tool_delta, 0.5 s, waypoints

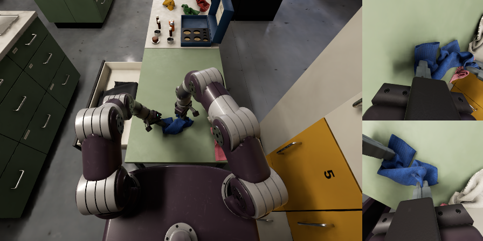R 13 812 490, 0 100 0, 57 0 82, 5. L -107 878 472, 58 82 1, 82 -58 0, 0. Base. Head 0 60. Camera 1026, 0 87 50, 100 0 0

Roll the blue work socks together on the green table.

R479477481500500472495 L500500501 B500500500
